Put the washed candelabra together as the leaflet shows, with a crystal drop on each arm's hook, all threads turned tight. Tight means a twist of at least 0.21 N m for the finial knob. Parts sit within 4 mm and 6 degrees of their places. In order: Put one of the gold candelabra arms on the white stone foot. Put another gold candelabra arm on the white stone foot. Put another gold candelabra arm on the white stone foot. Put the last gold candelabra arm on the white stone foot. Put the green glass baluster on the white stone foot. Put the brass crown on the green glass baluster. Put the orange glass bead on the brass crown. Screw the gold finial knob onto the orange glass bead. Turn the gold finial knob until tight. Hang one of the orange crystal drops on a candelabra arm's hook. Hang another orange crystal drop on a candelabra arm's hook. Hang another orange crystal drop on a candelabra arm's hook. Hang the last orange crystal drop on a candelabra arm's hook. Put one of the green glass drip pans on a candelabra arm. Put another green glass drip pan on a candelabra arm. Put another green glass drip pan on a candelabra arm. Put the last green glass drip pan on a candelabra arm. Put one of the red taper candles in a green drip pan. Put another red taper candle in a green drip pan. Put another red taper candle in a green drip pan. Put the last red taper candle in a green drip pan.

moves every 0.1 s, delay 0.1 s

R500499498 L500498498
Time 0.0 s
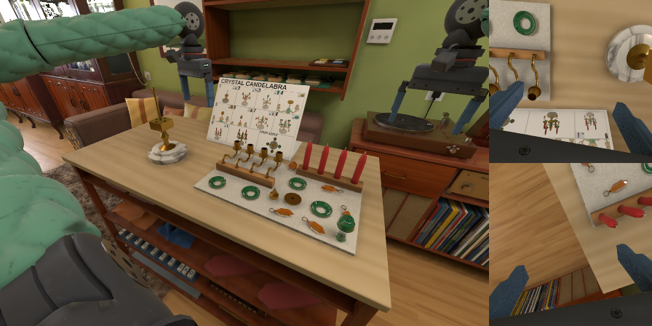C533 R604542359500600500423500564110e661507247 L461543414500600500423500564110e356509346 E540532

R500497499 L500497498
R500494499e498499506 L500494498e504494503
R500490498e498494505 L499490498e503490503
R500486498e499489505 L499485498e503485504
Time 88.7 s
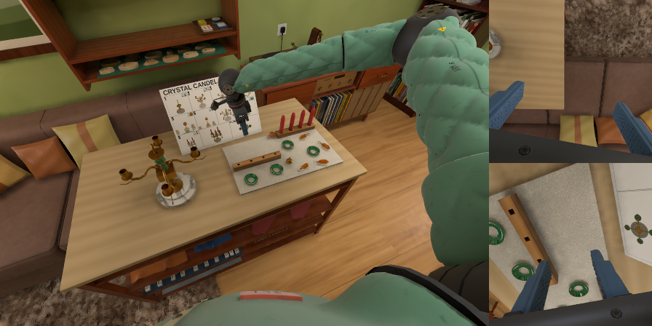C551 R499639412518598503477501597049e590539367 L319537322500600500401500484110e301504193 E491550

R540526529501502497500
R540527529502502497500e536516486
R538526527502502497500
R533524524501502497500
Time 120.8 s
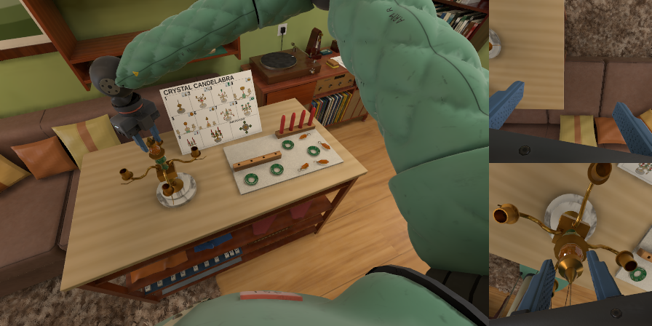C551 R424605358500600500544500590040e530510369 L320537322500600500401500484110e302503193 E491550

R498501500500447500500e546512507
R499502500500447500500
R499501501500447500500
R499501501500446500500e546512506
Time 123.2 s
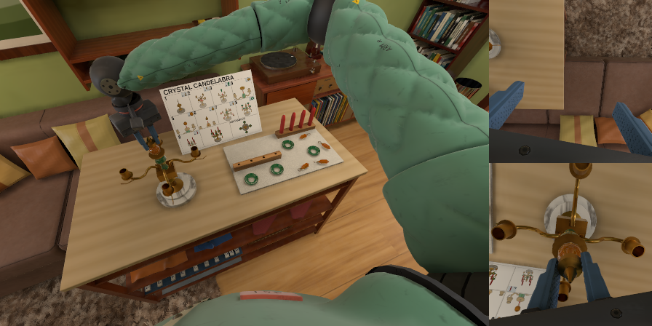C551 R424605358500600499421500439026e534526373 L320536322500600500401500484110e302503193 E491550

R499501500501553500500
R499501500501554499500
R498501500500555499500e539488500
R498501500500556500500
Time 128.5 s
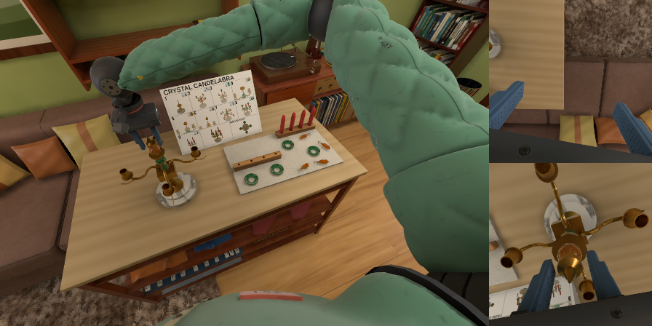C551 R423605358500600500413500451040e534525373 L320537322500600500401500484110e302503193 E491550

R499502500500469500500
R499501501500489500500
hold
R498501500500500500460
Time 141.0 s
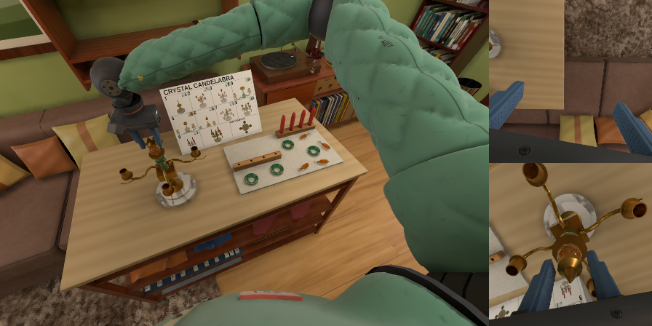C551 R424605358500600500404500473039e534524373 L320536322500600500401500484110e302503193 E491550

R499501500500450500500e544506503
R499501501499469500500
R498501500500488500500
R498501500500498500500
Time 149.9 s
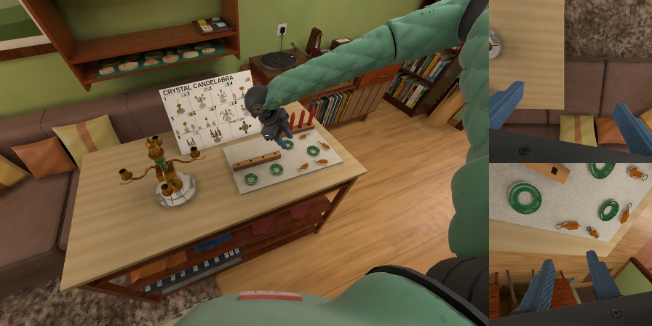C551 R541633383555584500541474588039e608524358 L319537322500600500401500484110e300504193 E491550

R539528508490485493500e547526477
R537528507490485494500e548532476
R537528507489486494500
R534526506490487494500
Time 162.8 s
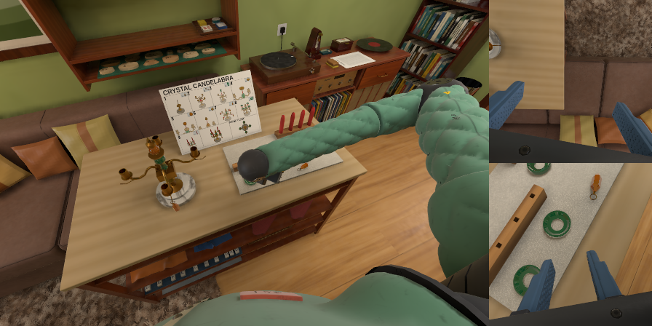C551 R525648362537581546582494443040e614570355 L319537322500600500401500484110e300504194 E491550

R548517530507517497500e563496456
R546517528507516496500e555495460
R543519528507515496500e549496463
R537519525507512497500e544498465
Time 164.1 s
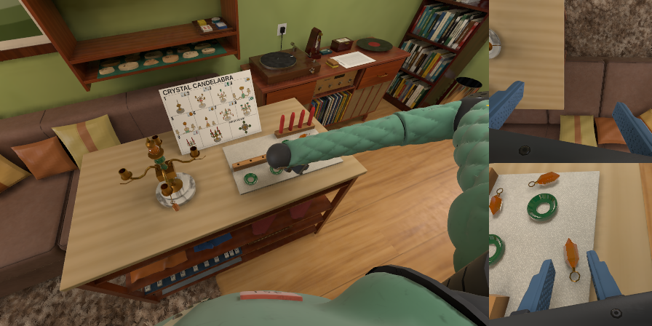C551 R554660380556572542560500420040e630571343 L319536322500600500401500484110e300504194 E491550

R498500499
hold
hold
hold
R502507503501501500500
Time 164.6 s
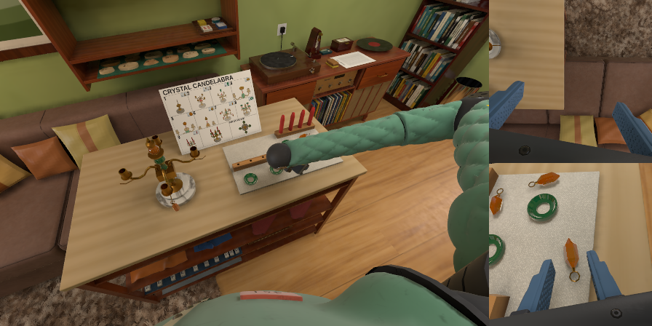C551 R554660380556572542560500420040e630571343 L319536322500600500401500484110e300504194 E491550

R506513506
R510517507500501501500
R511517508
R509514507500501500500
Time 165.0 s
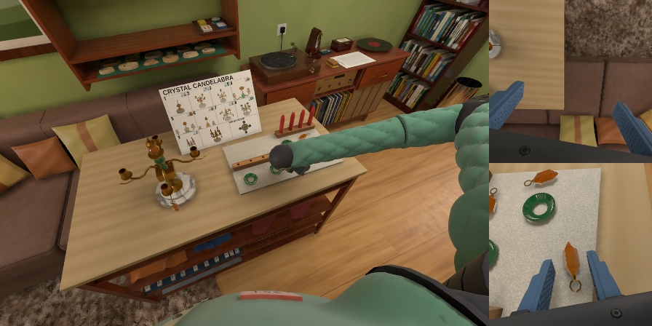C551 R559666383556572541559500420040e632572341 L319536322500600500401500484110e300504194 E491550

R505509505
R501505502
R499503500
hold
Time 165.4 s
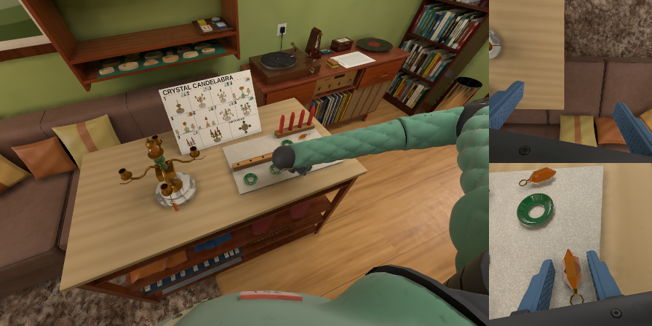C551 R560668385556572541559500419040e633573341 L319536322500600500401500484110e300504194 E491550

R498501499500500500460
hold
hold
hold
hold
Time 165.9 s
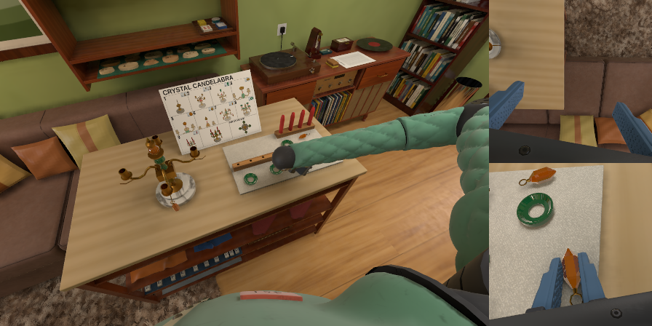C551 R560668385556572541559500419019e633573341 L319536322500600500401500484110e300504194 E491550

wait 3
R498493499
R496485500e523488482
R489481501e518486487
R479480502
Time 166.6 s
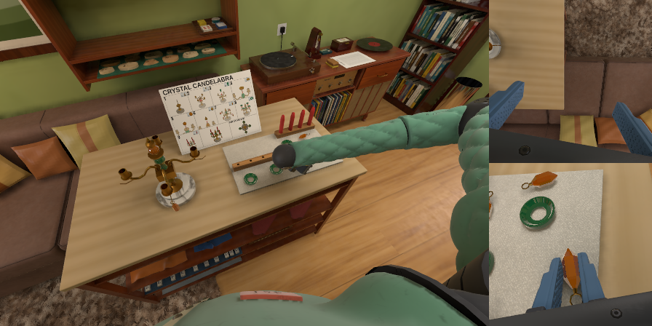C551 R560665384556572541559501419019e633572340 L319536322500600500401500484110e300504194 E491550

R467476503
R458471504
R455468505e495489506
R454469504499500500500e494487507
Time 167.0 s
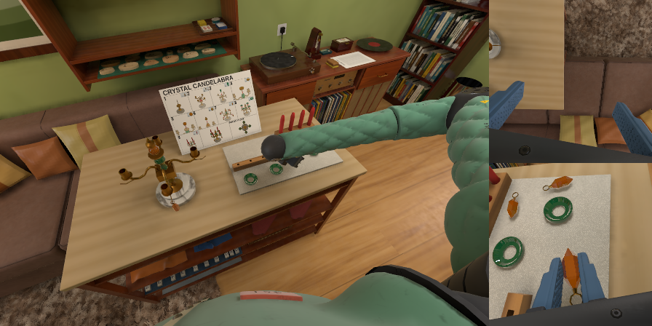C551 R546653386556572541559500419019e622569350 L319537322500600500401500484110e300504194 E491550

R452469503497499500500e491478510
R451470502494497500500e487468512
R451471502491495500500e486455512
R450472501487493500500e485446511
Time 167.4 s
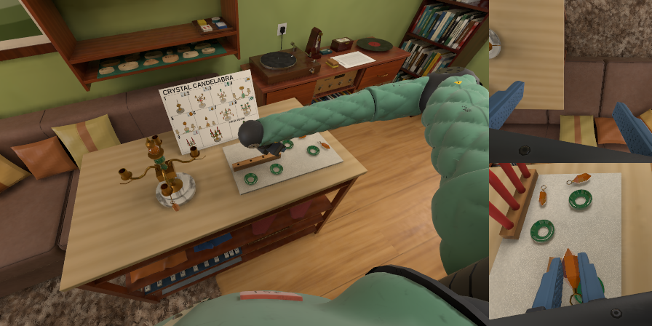C551 R527639387555574539562496421019e603556362 L319536322500600500401500484110e300504193 E491550

R450473501484492500500e490454506 Le513460515
R448472502483491501500e491457503
R449476501483490501500e496468500
R448475501484489502500e498478499 Le514458513
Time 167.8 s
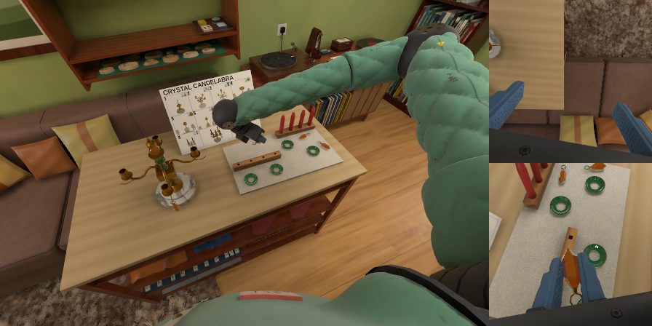C551 R509629388551580530569482430019e589542368 L319537322500600499401500484110e301504193 E491550

R448477501484489502500
R448478502484490502500
R446481502484489503500
R446482503485489503500
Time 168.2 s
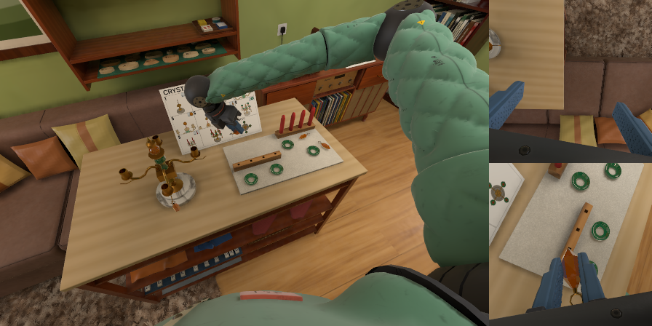C551 R488619389545587518580469448019e572535372 L320536322500600500401500484110e301503193 E491550

R446483504486488504500
R447485503486488504500e499501500
R447488503486489504500
R448490504487489504500
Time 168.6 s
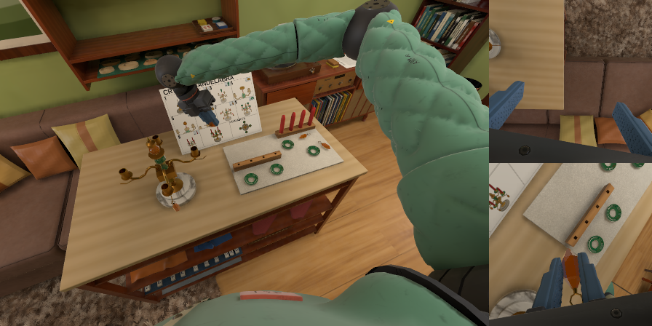C551 R465611390539592505589464470019e556535374 L320536322500600500401500484110e301503193 E491550

R450494505488489505500
R452497506489490505500
R453501506489490505500
R453503507489490505500
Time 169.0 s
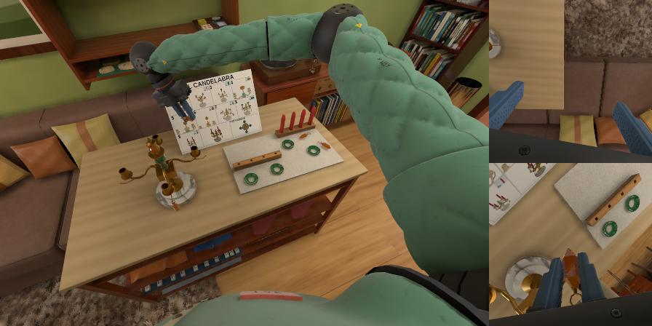C551 R445607392533594493594466491019e539538375 L320536322500600500401500484110e302503193 E491550

R457507507490491506500
R461510507491492506500
R465513508492492505500
R468516508492492505500
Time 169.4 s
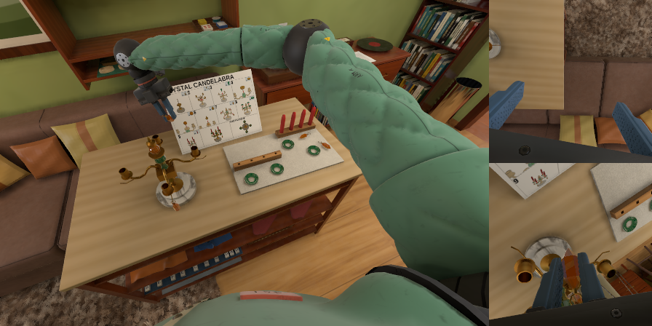C551 R425610395527595481596475511019e520547373 L320536322500600500401500484110e302503193 E491550

R470519508493492505500
R472522508493493505500
R475525508493493505500
R477529508493493506500
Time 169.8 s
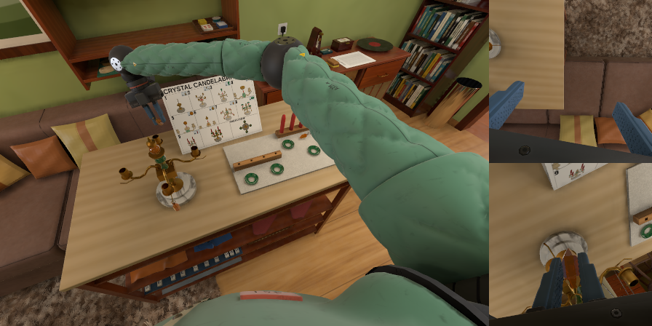C551 R415616398523594475596482522019e511553371 L320536322500600500401500484110e302503193 E491550

R481531507493492506500
R484534506494493506500
R489535505495494505500
R492536502496495504500
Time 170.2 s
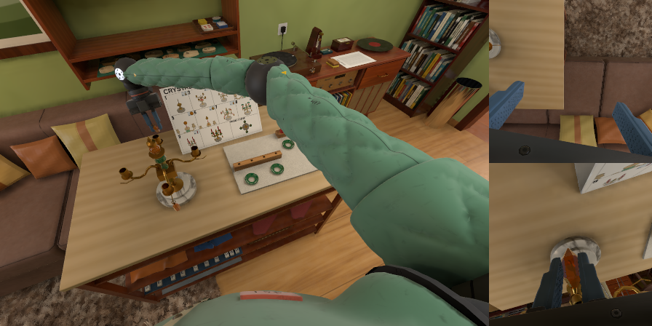C551 R407628401518592467594494534019e502563367 L320536322500600500401500484110e302503193 E491550

R497530498497497503500
R499522494498498502500
R500512496
hold
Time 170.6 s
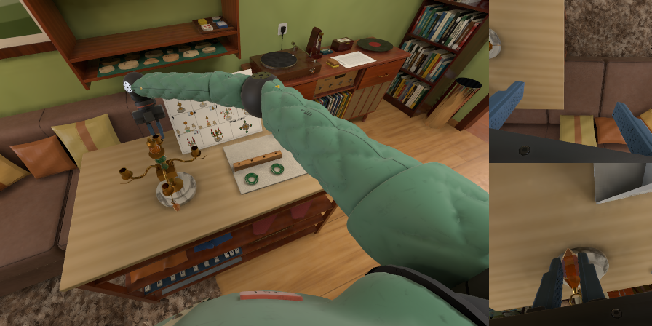C551 R406640400516591463592500539019e500571365 L321536322500600500401500484110e302503193 E491550

R499501500
hold
R499502499
R501506494502499501500
R504510488503498501500
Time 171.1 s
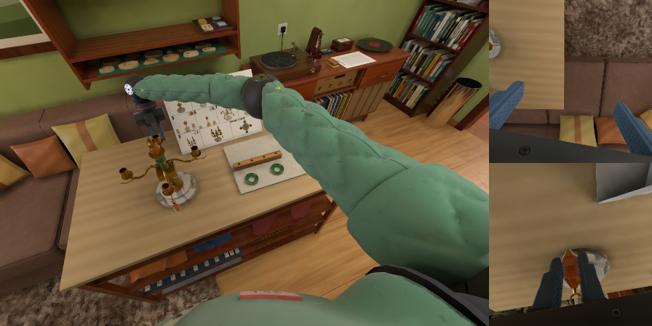C551 R406641400516591463592500539019e500571365 L320536322500600500401500484110e302503193 E491550

R506512486502498501500
R505512487
R503512490500500500500
R502511492
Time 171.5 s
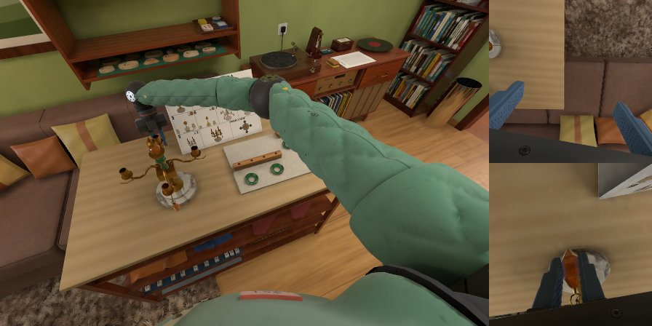C551 R408645395515593466591500541019e506573367 L321536322500600500401500484110e302503193 E491550

R500508495
R499504498
hold
hold
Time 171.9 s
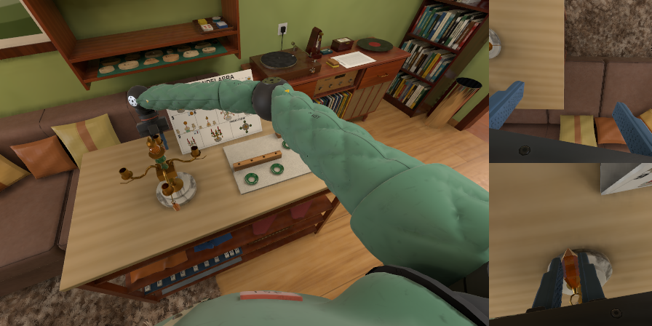C551 R409648393515593465591500541019e508574367 L320536322500600500401500484110e302503193 E491550

R499502500500500500517
hold
hold
hold
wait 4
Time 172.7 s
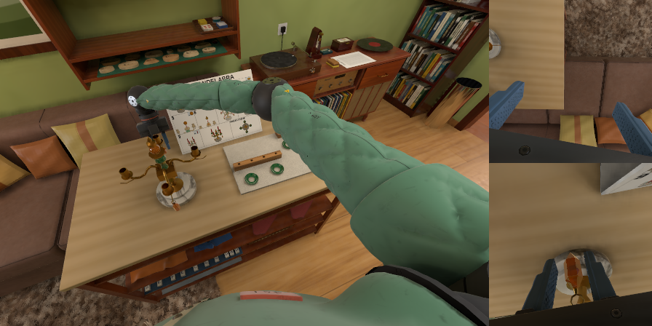C551 R409648393515593466591500541036e508575367 L320536322500600500401500484110e302503193 E491550

hold
hold
hold
hold
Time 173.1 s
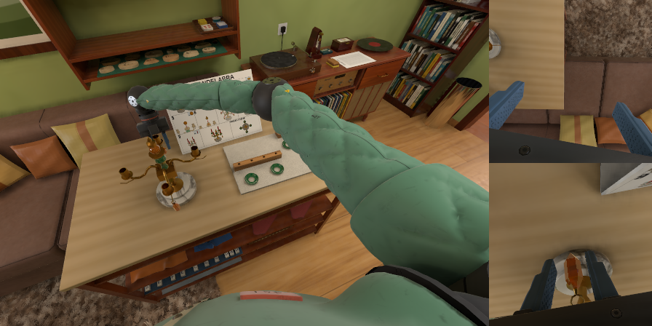C551 R409648393515593466591500541036e508574367 L320536322500600500401500484110e302503193 E491550

R499502500
hold
hold
hold
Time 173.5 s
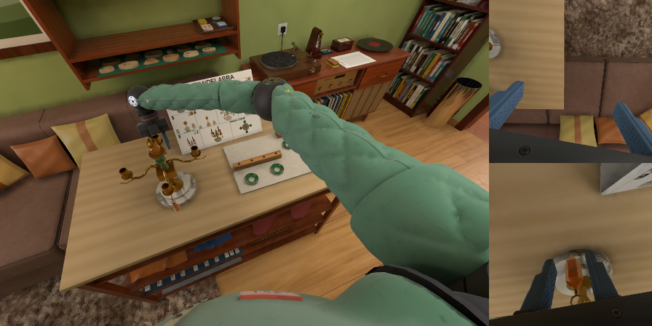C551 R409648393515593466591500541036e508575367 L320536322500600500401500484110e302503193 E491550

hold
R497491504
R495479509
R494469512
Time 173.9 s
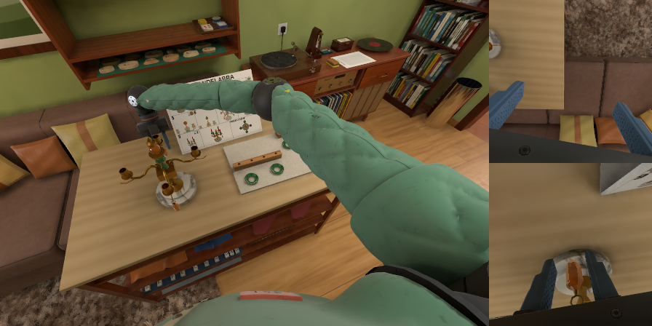C551 R408645394515593466591500541036e507572367 L320536322500600500401500484110e302503193 E491550

R495466512501500500504
R498465512501499500500
R501470509
R507474507500499500500
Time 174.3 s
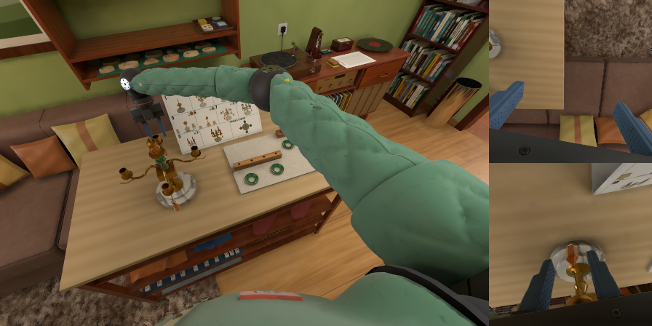C551 R407633398515593467591500542040e506566368 L320536322500600500401500484110e302503193 E491550

R513479505501499500500
R519484503501499501500
R525488500
R534494499500498500500
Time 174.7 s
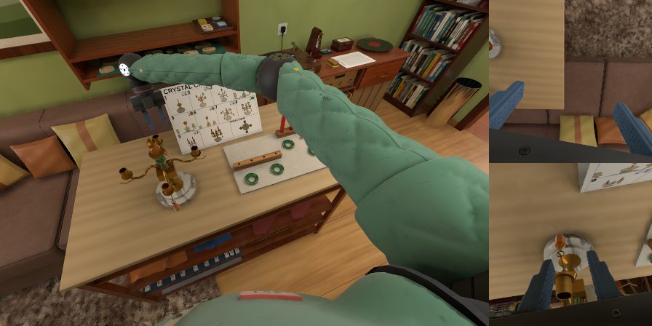C551 R413623400515593468590500543040e512560370 L321536322500600500401500484110e302503193 E491550

R542497499501498500500
R549502498501498501500
R553505499501498501500
R554508499500498500500
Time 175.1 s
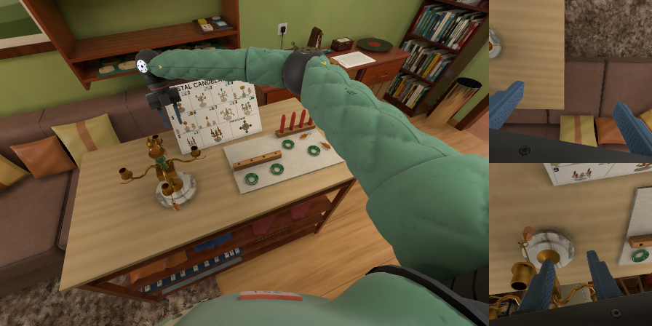C551 R430621400515594470589501545040e531558374 L320536322500600500401500484110e302503193 E491550

R554509500500498500500
R554511500501498500500
R554511501501497500500
R555512502501497500500
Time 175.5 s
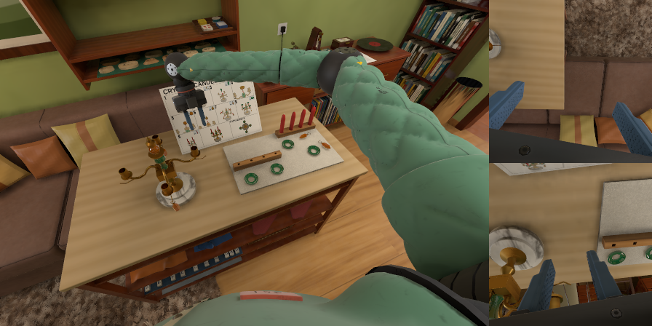C551 R453624400515595472588501548040e554559375 L320536322500600500401500484110e301503193 E491550

R553511503500498501500e581502485
R553511504500498501500
R554511504501498500500
R554513504501498500500
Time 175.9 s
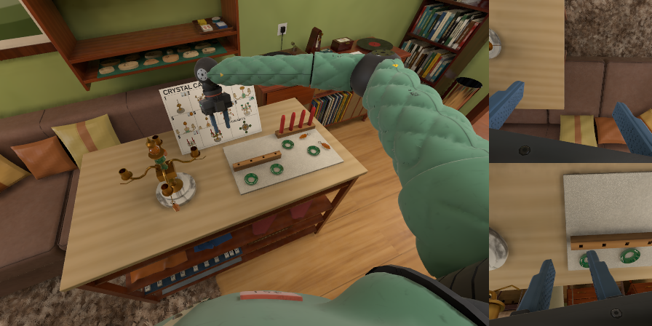C551 R476629401514595473586502551040e576559371 L320536322500600500401500484110e301504193 E491550

R554512505501497500500
R553512505501497500500
R553512506501498500500
R554512506501498500500e565502469
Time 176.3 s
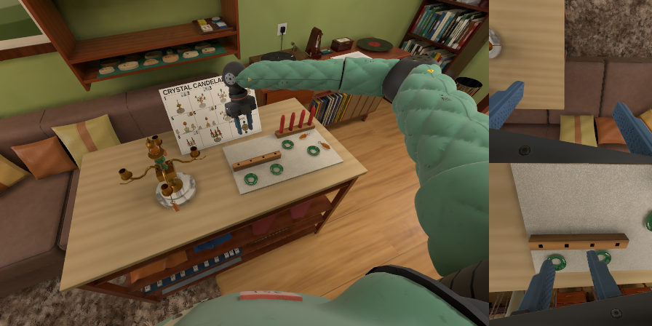C551 R499634403514596476584501555040e595560365 L319536322500600500401500484110e301504193 E491550

R553511506501498501500e563501467
R553511506501498501500e560502466
R553512507501498500500e557503465
R554512507501497500500
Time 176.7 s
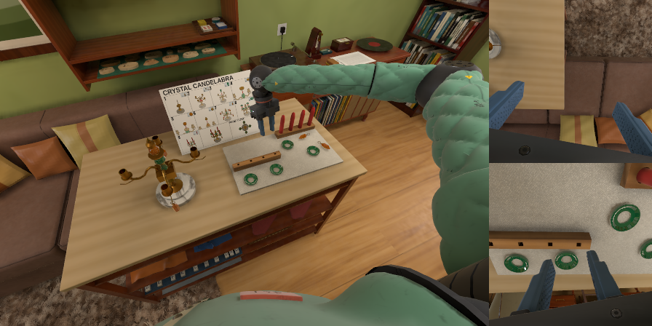C551 R525640407514597478582501557040e617560354 L319536322500600500401500484110e300504193 E491550

R552511507501497500500
R552512507501498500500
R553512507501498500500
R552513506501498501500e541502465
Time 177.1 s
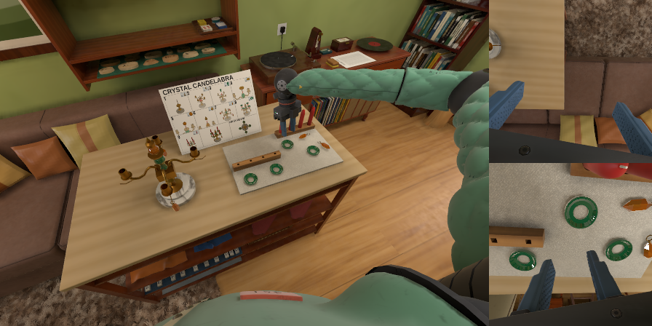C551 R545644410514597480580501560040e627560347 L319536322500600500401500484110e300504193 E491550

R553514506501498501500
R551514506502498500500
R552515505501498500500
R547516504501498500500
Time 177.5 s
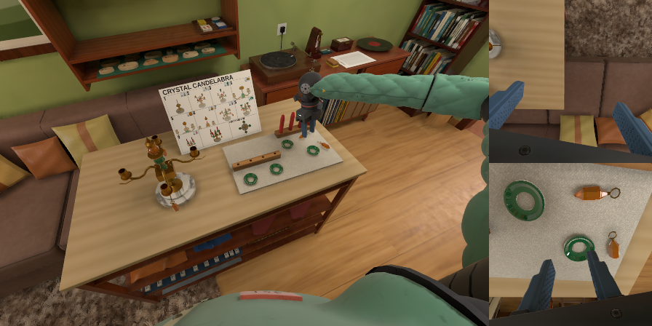C551 R571650413514598483578500563040e641560334 L319536322500600500401500484110e300504193 E491550

R540517502501498500500
R528516500
R517514499
R506509499
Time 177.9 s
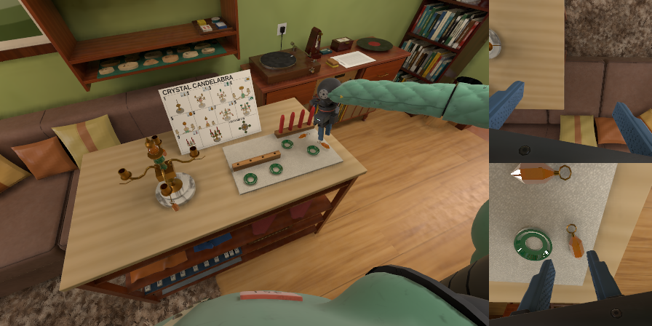C551 R586656414514598484576500564040e646561328 L319536322500600500401500484110e299504193 E491550

R501503499
R498500499
hold
hold
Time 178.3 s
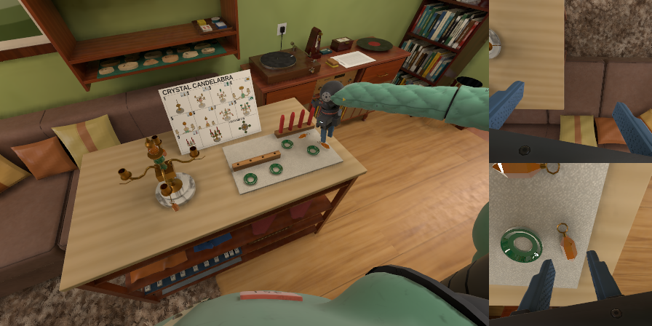C551 R588658414514598484576500564040e647561328 L318536322500600500401500484110e300504193 E491550

hold
R497500499
R496500499
hold
hold
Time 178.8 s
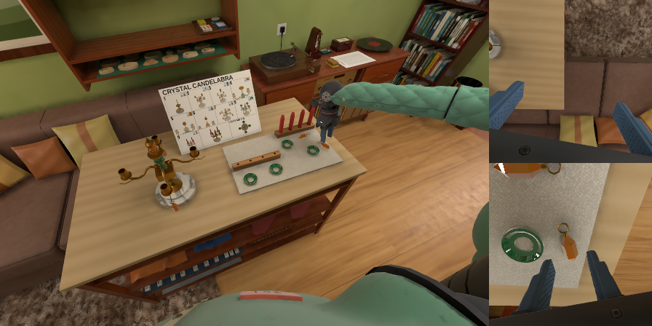C551 R587658414514598484577500564040e647561328 L319536322500600500401500484110e300504193 E491550

hold
R499507497 L494498494
R500516496500499501500e504507494
R501522495
R500521496500499500500
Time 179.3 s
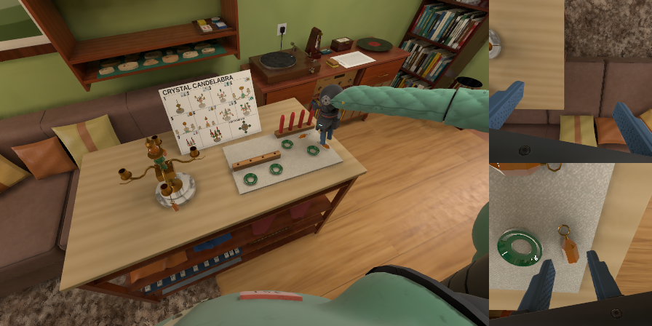C551 R588663413513598484576500565040e647562328 L318536322500600500401500484110e300504193 E491550

R500519496
R499513497
R499506497
R498502498
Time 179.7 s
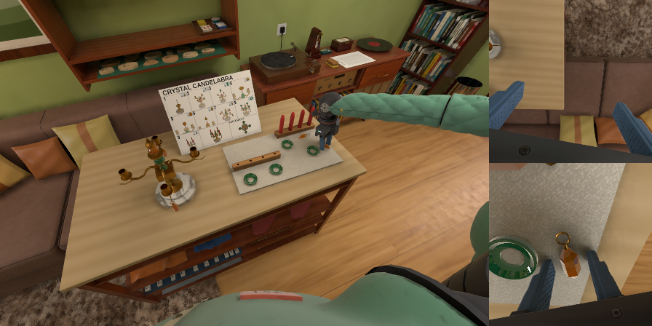C551 R589669412514598484576500565040e646564328 L318537322500600500401500484110e300504193 E491550

hold
R497500499499500500460
hold
hold
hold
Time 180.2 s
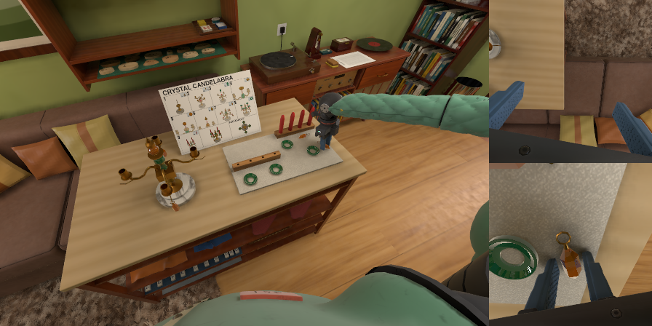C551 R589669412514598484576500565020e646564328 L318537322500600500401500484110e300504193 E491550

hold
hold
R498491499
R495482499500499501500
R486480499499497503500
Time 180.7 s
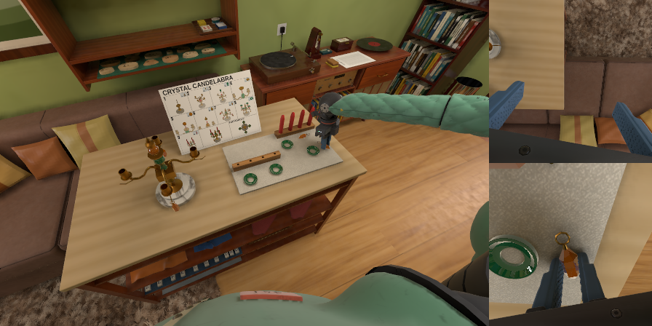C551 R589667412514598484576500565019e647563327 L318536322500600500401500484110e300504193 E491550

R476483498498495505500
R466485498497493508500
R459487496497491510500
R454490494497489512500
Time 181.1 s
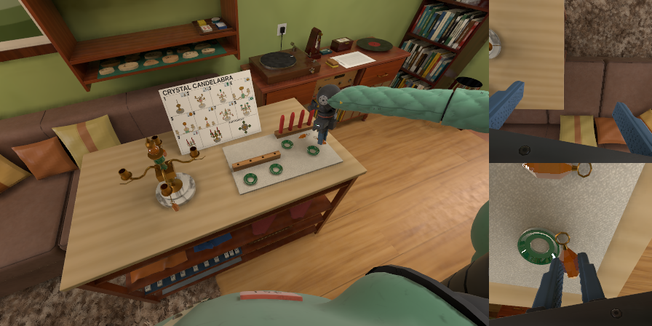C551 R579659411506598482569508571019e645563330 L318537322500600500401500484110e300504193 E491550

R451490492497488514500e499506500
R450490490498487515500e500506499
R448489489499487515500e501509497
R449491487499487515500e501511497
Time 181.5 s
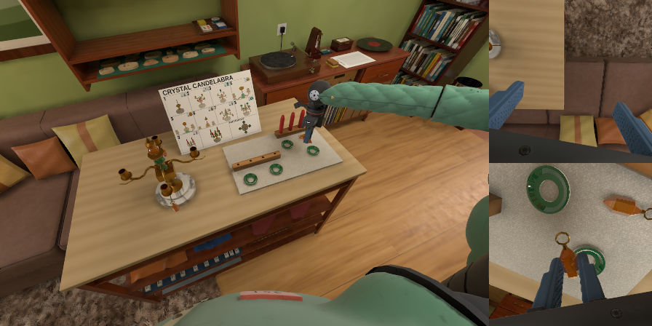C551 R561655409493598480555521581019e642563333 L319537322500600500401500484110e300504193 E491550

R449490487499488516500
R450491486500488516500
R450491485501488516500
R451492483501488515500
